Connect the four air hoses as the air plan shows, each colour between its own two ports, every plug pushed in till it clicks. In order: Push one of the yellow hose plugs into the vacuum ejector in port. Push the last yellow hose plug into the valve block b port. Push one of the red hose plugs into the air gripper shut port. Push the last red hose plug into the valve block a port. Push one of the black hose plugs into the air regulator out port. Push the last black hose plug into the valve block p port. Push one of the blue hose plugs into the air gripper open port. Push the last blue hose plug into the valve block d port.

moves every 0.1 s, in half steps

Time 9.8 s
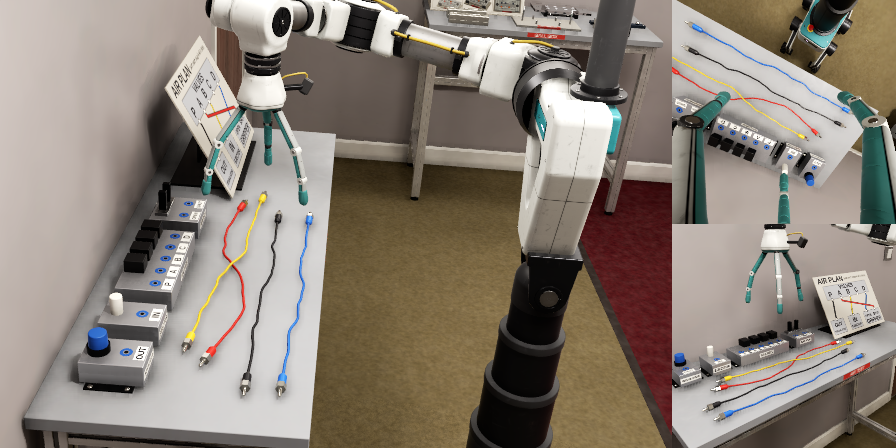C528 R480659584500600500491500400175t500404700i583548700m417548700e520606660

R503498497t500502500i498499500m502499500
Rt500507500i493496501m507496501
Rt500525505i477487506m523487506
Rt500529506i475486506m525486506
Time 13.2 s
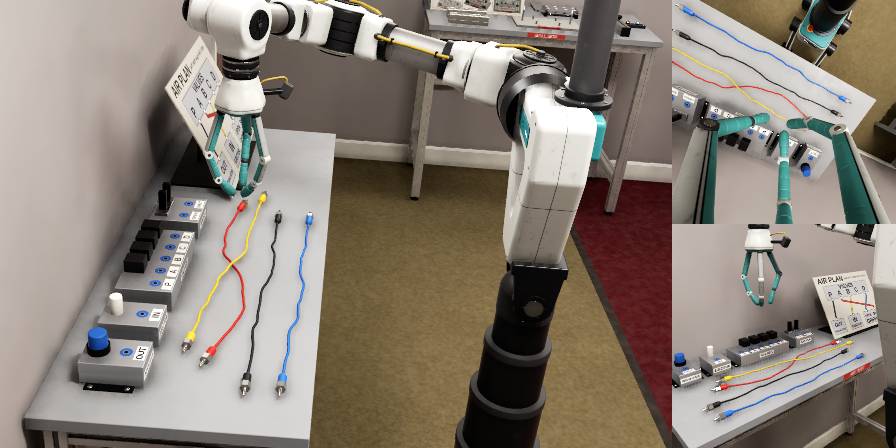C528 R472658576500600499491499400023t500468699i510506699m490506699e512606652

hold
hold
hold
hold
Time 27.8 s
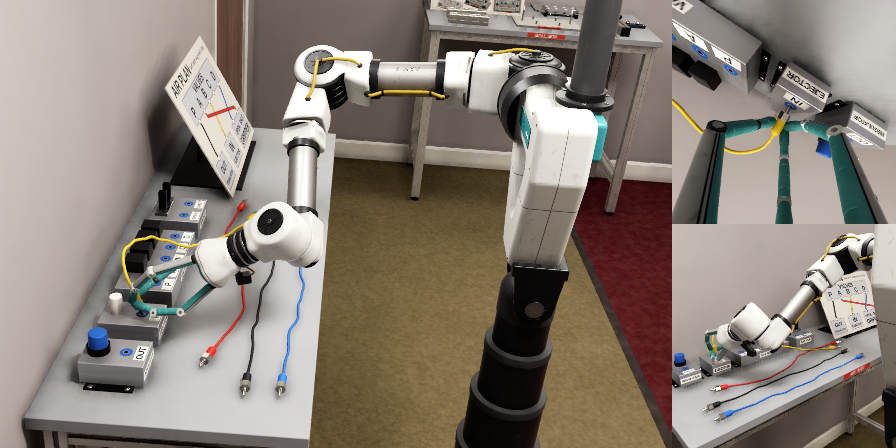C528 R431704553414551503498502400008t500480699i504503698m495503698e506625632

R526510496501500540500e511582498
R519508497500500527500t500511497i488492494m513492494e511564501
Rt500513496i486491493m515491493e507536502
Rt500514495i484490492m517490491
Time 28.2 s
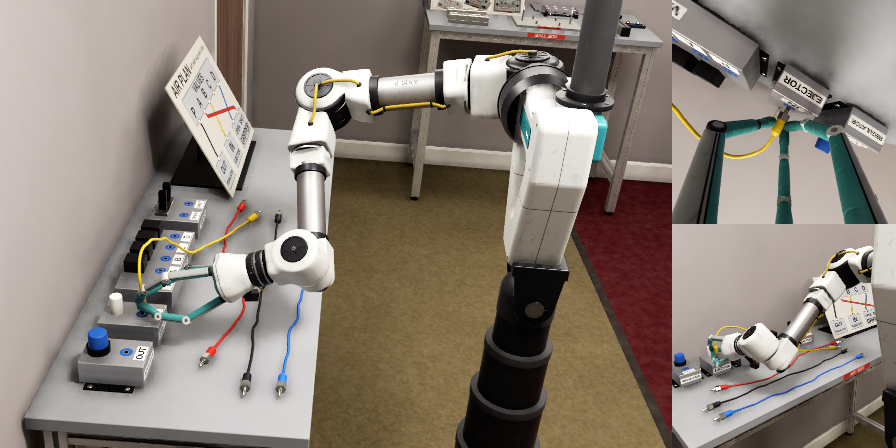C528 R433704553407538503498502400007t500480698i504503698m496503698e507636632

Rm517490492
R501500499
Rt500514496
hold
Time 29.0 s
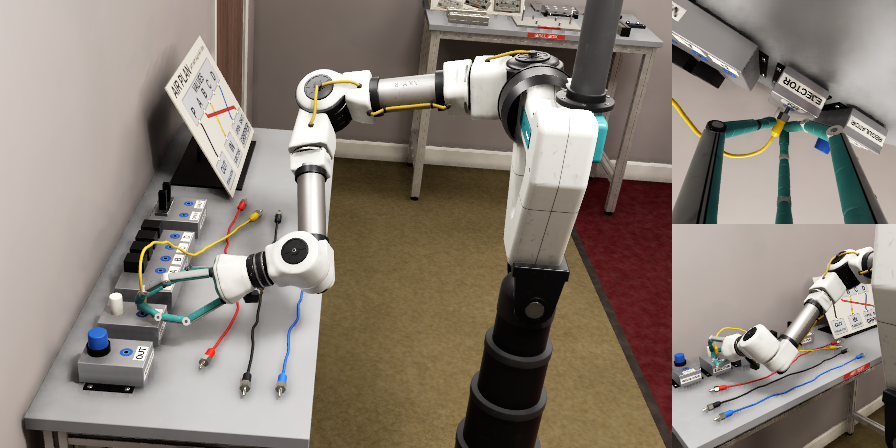C528 R433704553407538503498502400007t500481698i503503698m495503698e507637632

R501514499
R503514497
hold
hold
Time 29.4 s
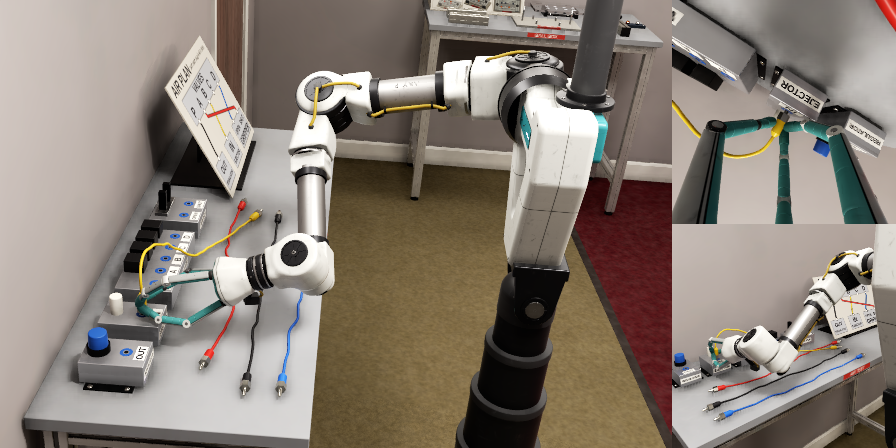C528 R433706553408538503498502400007t500480698i503503698m495503698e508637632

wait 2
R501502499t500512496i486491493m516491492
R501500499t500506498i494496497m507496497
R501490501499500487500t500499500i501500500m500500501
R498482504498500474500i501500500m499500500
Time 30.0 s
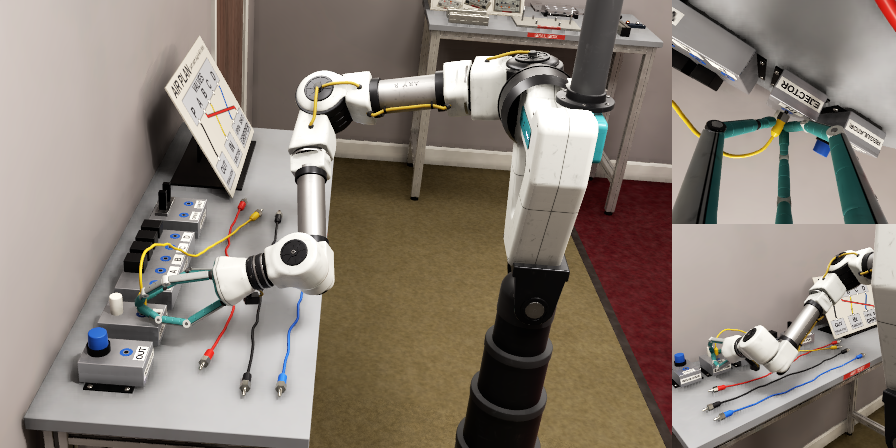C528 R433706553408540503498502400009t500479698i503504698m494504698e508637632

R493474507498502453500t500499500i502501500m499501500
R490470509499502436500t500498500m498501499e494414527
R488472508498502423500t500496500i502500499m497501499e494404517
R487478506497500419500t500499500m497500500e494410503
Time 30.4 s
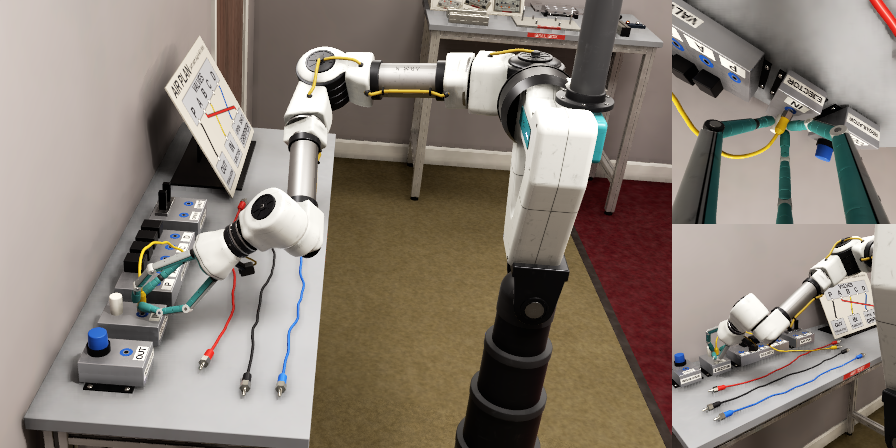C528 R433704555426567503497502400017t500477698i508508699m492506698e507625636

R486486505496500418500t500502500i500497499m498499500e494428484
R484490503497500419500t500504500i500496499
R486494499496500428500t500504500
R487496498496500436500t500504500i499493499m501500500
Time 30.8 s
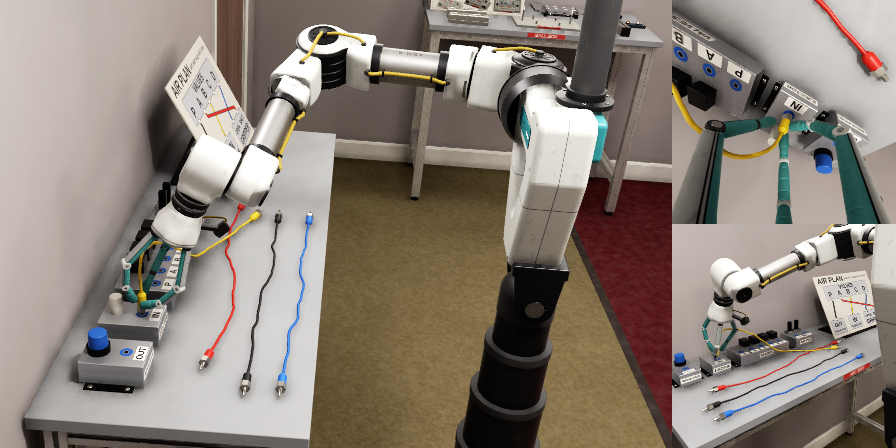C528 R432704556459591502498501400017t500479698i508510698m490506698e505615631

R493498498497500449500i499493499m501500500
R496498498499500460500i499493499
Ri499493499
hold
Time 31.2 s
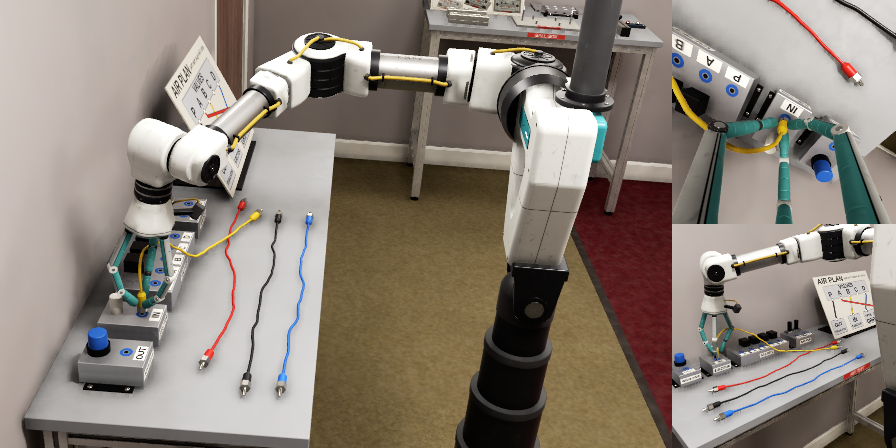C528 R432704555488599500498499400014t500482698i509506698m490506698e504616621

Ri498495498
Ri497495498
hold
Ri497496499
Ri496497499
R501498501500502500500t500501502i502501502m498501501
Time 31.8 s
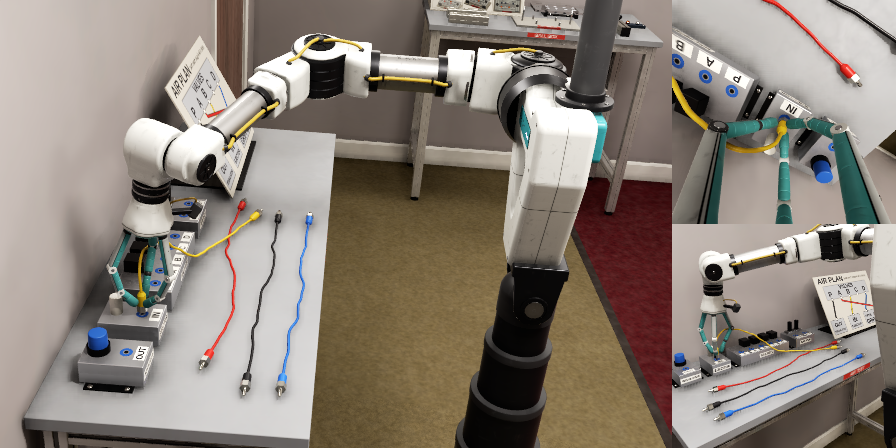C528 R433704555489599500498500400014t500482698i509505698m490506699e504616621

R500498503501502499500t500507502i503502502
R501498504t500499500i498499500m502498499
Rt500506496i487492494m513492494
Rt500514492i474485487m525485488
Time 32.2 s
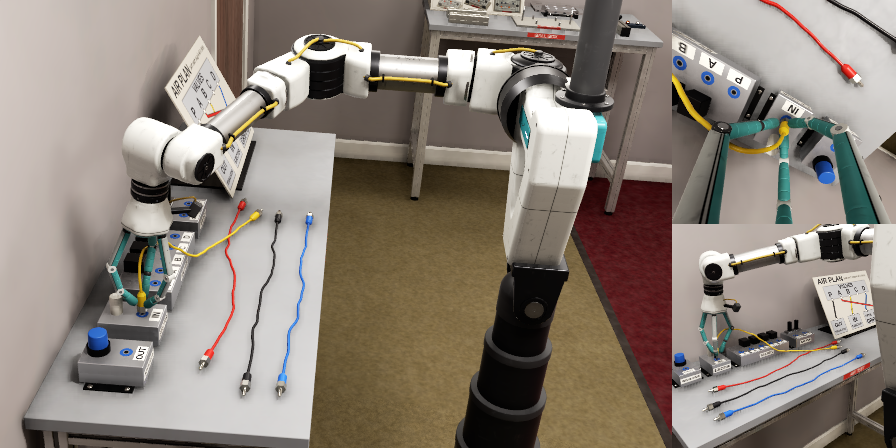C528 R432704556490599500497500400013t500486698i511506699m489506699e504616621

Rt500523490i466480481m534481482
R503504500
R503516500t500519492
R503528500i466481482
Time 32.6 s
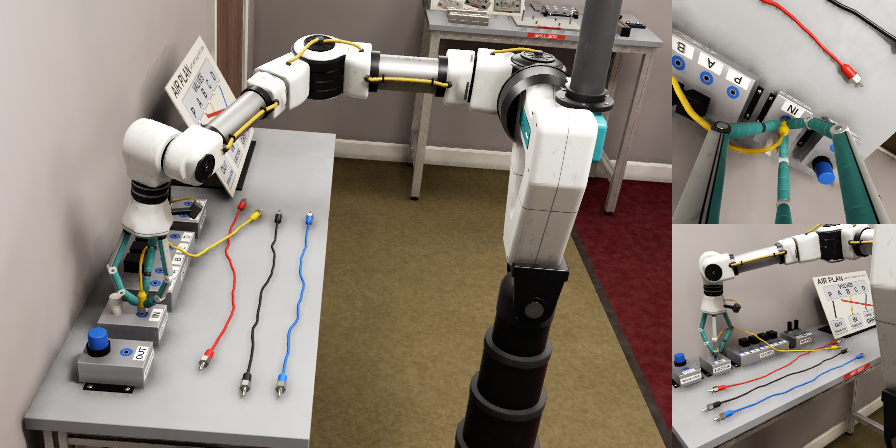C528 R432705556490599500497500400008t500489696i510505698m491504698e504616621

R503540500
R501546501i467481483
R501544501
hold
